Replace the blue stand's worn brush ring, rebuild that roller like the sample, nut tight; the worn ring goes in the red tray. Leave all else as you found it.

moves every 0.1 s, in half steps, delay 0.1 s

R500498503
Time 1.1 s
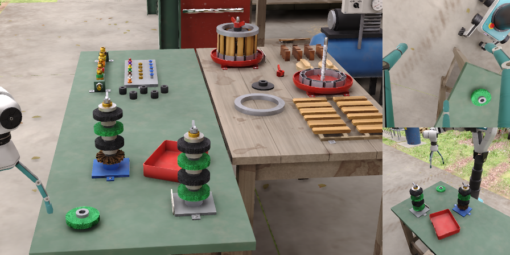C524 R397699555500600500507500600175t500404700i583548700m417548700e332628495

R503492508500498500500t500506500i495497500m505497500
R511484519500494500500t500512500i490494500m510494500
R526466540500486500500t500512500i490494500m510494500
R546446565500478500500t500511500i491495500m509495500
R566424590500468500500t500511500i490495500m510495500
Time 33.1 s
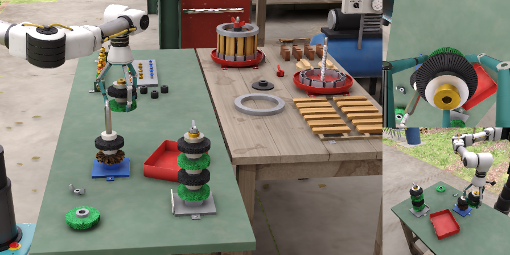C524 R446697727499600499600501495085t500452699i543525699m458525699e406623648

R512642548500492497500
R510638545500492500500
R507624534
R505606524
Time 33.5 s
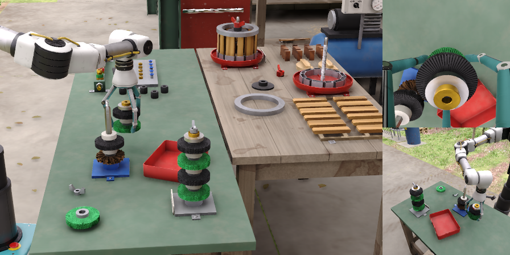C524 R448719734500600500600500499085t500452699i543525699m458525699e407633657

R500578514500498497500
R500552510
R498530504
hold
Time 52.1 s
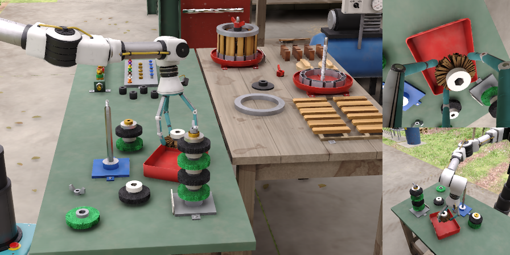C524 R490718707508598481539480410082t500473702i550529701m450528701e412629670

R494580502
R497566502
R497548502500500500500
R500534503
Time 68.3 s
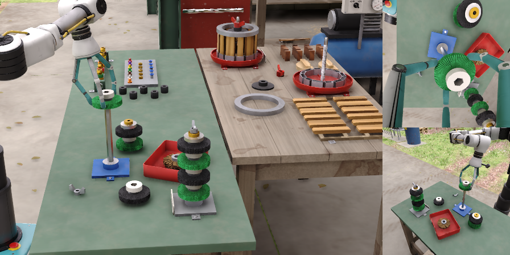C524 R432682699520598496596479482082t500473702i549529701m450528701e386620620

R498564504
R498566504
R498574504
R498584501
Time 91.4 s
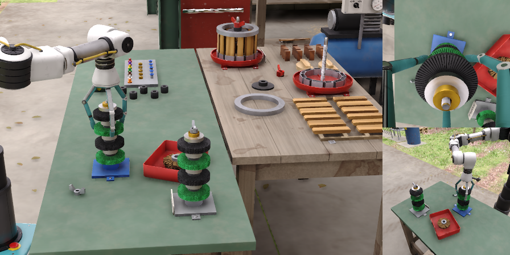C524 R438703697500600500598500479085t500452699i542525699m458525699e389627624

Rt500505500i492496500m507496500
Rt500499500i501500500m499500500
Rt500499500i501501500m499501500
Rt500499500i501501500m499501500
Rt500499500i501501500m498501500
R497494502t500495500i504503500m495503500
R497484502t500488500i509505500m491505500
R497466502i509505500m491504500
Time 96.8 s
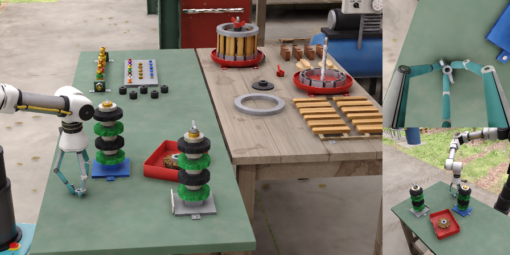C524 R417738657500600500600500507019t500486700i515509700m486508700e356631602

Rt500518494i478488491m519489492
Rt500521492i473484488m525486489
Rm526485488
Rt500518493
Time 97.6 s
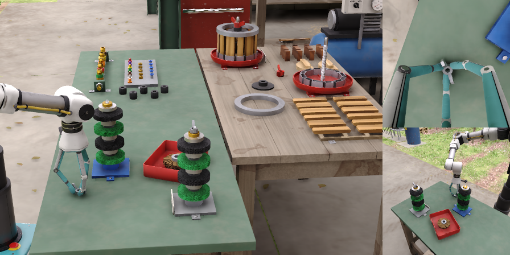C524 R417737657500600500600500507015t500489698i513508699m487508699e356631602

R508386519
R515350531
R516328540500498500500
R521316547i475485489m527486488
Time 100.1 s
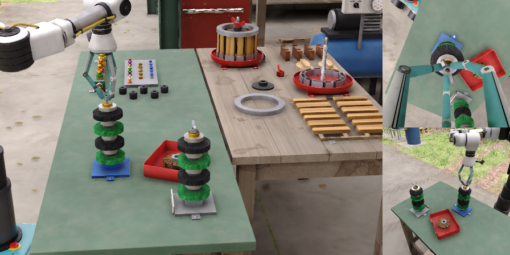C524 R437677697500600500600500510015t500489698i513508699m487508699e390616623

R497506507500592500500
R499502508500630500500i473487489m527486488
R500502510500650500500
R501502509500658500500
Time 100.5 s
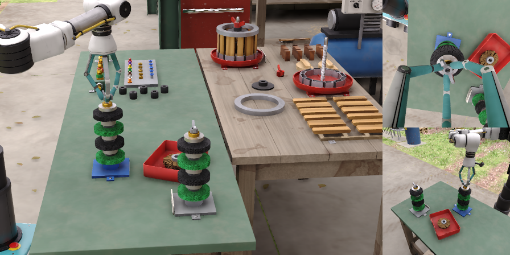C524 R437678698500600500594500467015t500489698i513508699m487508699e390617623

R503502508500660500500
R503502508500662500500
R505502507500662500500
R506502505500662500500i473488488e500508503
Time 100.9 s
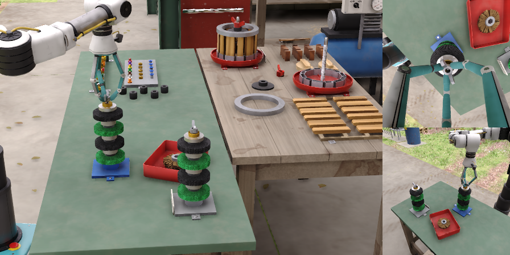C524 R437678698500600500540500408015t500489698i513508699m487508699e391618624

R505502504500662500500e497506500
R505502504500662500500
R506502501500656500500
R504496502500616500500
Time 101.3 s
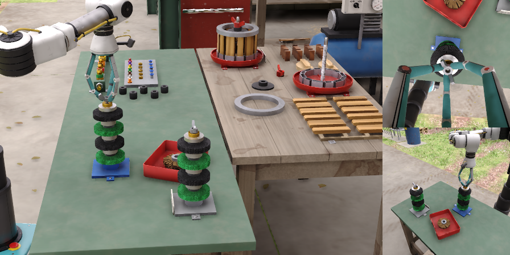C524 R438678698500600500459500409015t500490698i513509699m487509699e391619625

R501492502500572500500
R501490502
hold
hold
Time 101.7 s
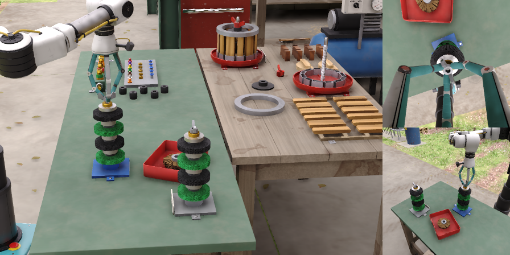C524 R438678698500600500426500432015t500490698i513509699m487509699e391620625

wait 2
Rt500512496i479490492m521488491
Rt500504499i493497498m507496498
Rt500499500i501500500m500501500
Ri501500500m499501500
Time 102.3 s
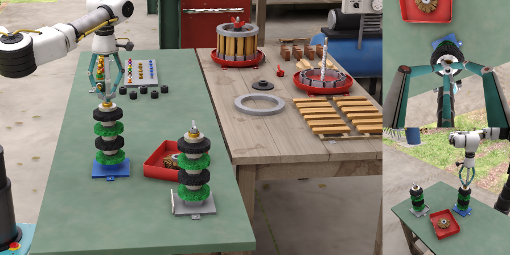C524 R438677698500600500426500433016t500489699i514509699m487509699e391620625

R500494503t500498499i501500499m499501499
Rt500498499i501501499m499500499
Rt500492500i504503499m496502499
Rt500486501i509505500m490505500
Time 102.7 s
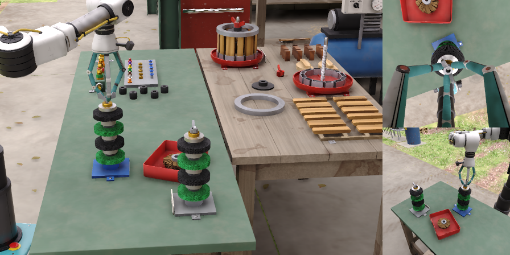C524 R439677698500600500425500433021t500487698i515510699m484511699e391620625

Rt500483501i513507500m487507500
Rt500483501i515508501m485508501
Rt500483501i516508501m485508501
Rt500483500i516508500m485508500
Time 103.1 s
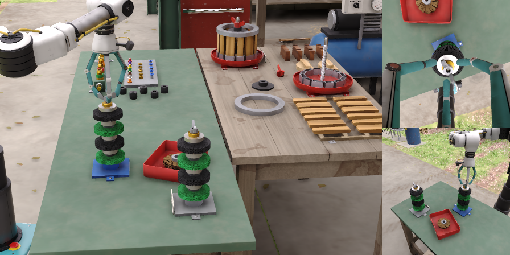C524 R439677698500600500425500433055t500467699i529518699m470518699e391620625

Rt500483500i515508500m485508500
Rt500483500i515509500m485508500
Rt500483500i515509500m485508500
Rt500484500i515509500m485508500
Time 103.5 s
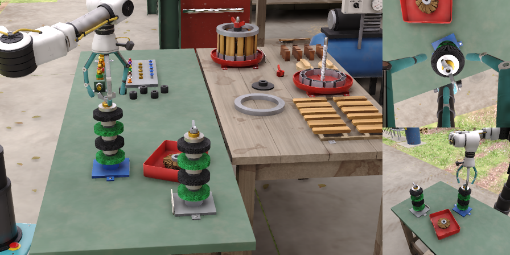C524 R439677698500600500425500433101t500444700i549528700m450529700e391620625

Rt500488500
Rt500494500i504502500m496503500
R497498507
R491498529
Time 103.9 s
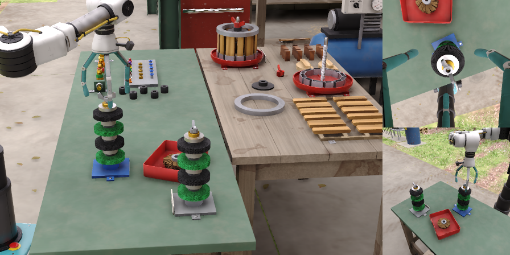C524 R439677698500600500425500433134t500427700i564537700m436536700e391620625

R484498550
R478500567
R475500569
R463498558
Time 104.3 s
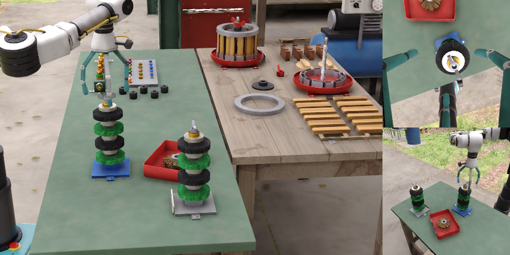C524 R437677703500600500425500433134t500427700i564537700m437537700e394620628

R451498545500498500500
R444498542500492500500
R447498550500486500500
R468498559500480500500
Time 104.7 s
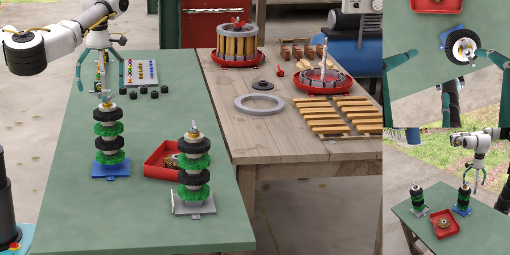C524 R431677711500600500426500433134t500427700i564537700m437537700e396621632

R492498562500476500500
R520498549500474500500
R540498528500474500500i494496501
R551498496500474500500i495494501
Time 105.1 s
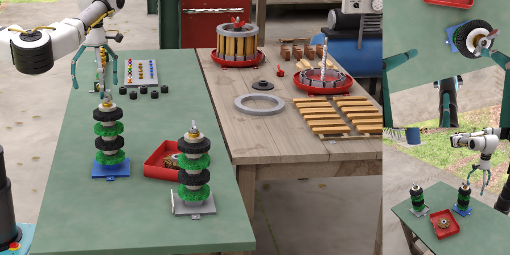C524 R428677719500600500434500425137t500427700i567541699m437537700e400621637

R547500467500474500500i497492501
R526500440500474500500i502494500
R497500426500474500500i504496499
R464500428502474499500i505500499
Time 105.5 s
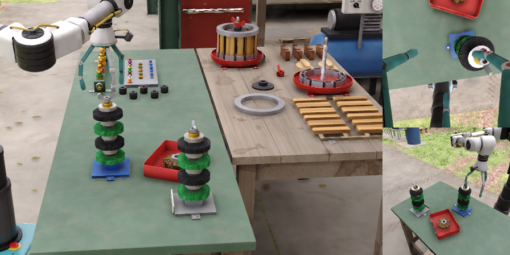C524 R435677717500600500444500417130t500427700i558533700m437537700e400620637

R439498441500476500500i506503499
R422498469500476500500i505505499
R417498497500476500500i504506499
R428498529500476500500i501506500
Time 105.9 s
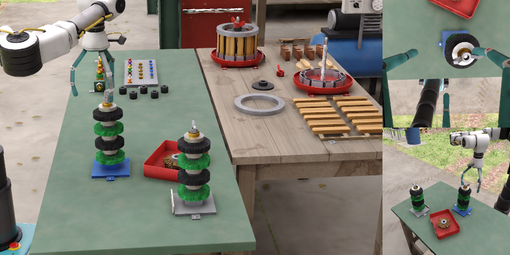C524 R429677707500600500456500410133t500427700i565531699m437537700e393620627

R447498550500476500500i497506500
R478498559498476501500i494504501
R507498559498474501500i492500501
R535498539498474501500i492496502
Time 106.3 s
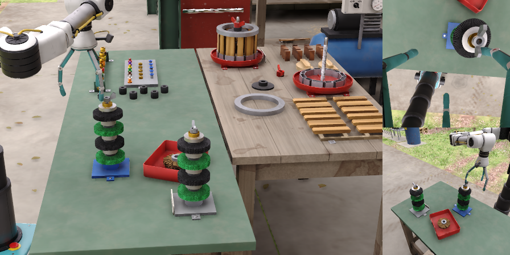C524 R420677711500600500468500405139t500427700i569542698m437537700e394621629

R552498515500474500500i494492502
R555500481502474499500i496492501
R548500454502474499500
R524500429502474499500i505495500
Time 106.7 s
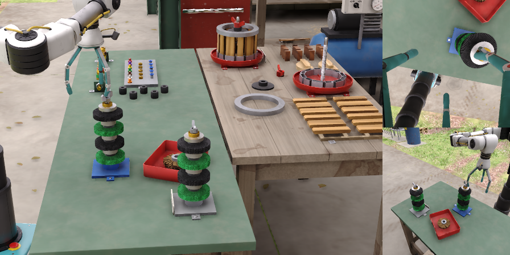C524 R426677715500600500481500402131t500427700i556539700m437537700e398621633

R495498420500474500500i508496500
R461500424500474500500i508500499
R437498442500476500500i506503499
R424498473500476500500i504505499
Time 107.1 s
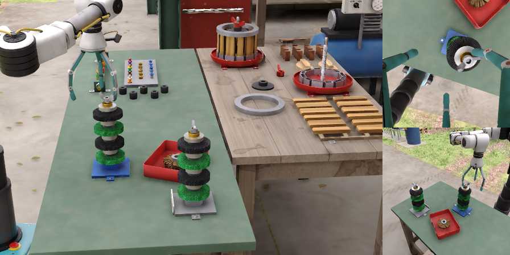C524 R428678705500600500494500400131t500427700i562530700m437537700e391620625

R423498503498476501500
R440498533498476501500i497504500
R463498551498476501500i494503501
R493498556500476500500i492500501
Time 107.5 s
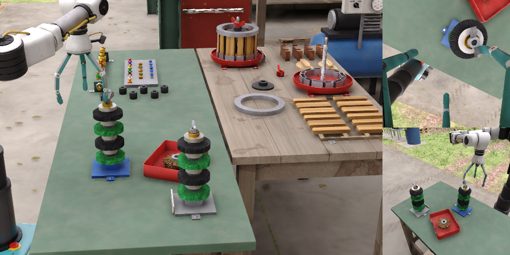C524 R417678702500600500507500400139t500427700i571538698m437537700e387620620

R521498551500474500500i492496501
R547498528500474500500i495492501
R561500503500474500500i497493501
R560500470500474500500i502494501
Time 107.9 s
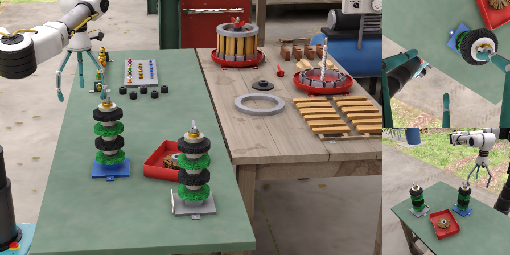C524 R418678708500600500519500402133t500427700i559541699m437537700e392620626

R547500442500474500500i506495500
R521498422500474500500i508497500
R490498416500474500500i507502500e434486431
R459498428500474500500i505504499
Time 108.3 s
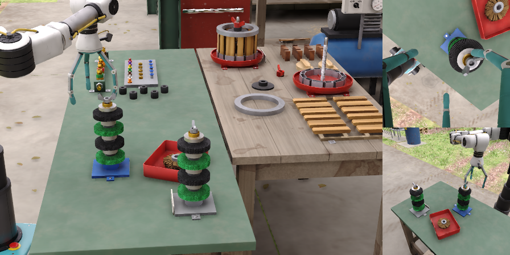C524 R426678702500600500533500406130t500427700i561531700m437537700e389620623

R437498449500474500500i503506499
R430498481500476500500i500505499
R434498510500476500500i496504500
R453498538500476500500i493503501
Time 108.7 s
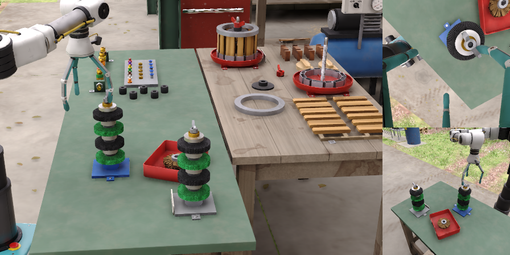C524 R419678693500600500546500411138t500427700i571536699m437537700e380618614

R478498552498476501500i491500501
R511498554498476501500i492496502
R539498546500474500500i495493501
R559500522500474500500i497493501
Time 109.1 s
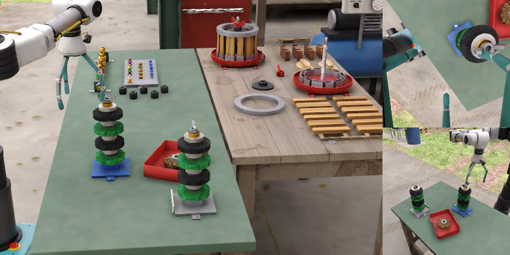C524 R414678698500600500556500417136t500427700i561545699m437537700e383619617

R571500494500472500500i503495500
R564500459500474500500i508496500
R549498434500474500500i511498500
R517498420500474500500i509501499
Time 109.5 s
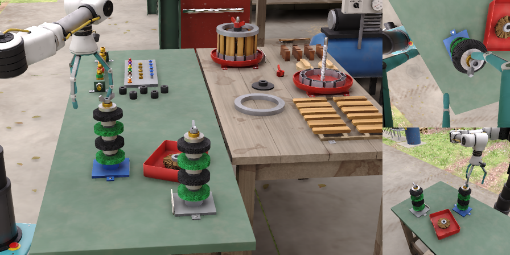C524 R423678699500600500567500426129t500427700i557533700m437537700e387618620

R487498419500474500500i506504499
R458498437500476500500
R441498458499476498500i500505500
R438498492499476498500i496503500
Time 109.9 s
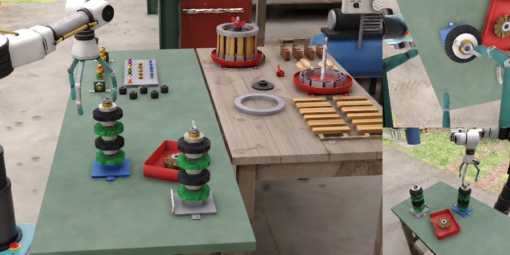C524 R424678687500600500576500435137t500427700i570534699m437537700e378617612

R443498520500476500500i492502501
R468498545500476500500i490498501
R494498558501474502500i491494501
R526500555500474500500i495492501
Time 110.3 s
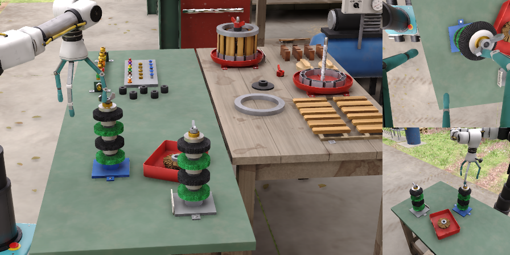C524 R417678686501600500584499445137t500427700i565544699m437537700e375617610

R552500542498472501500i498493501e544500535
R568500513498474501500i504495501e531492522
R572494488500474500500i509497500
R557472480500482500500i511499499
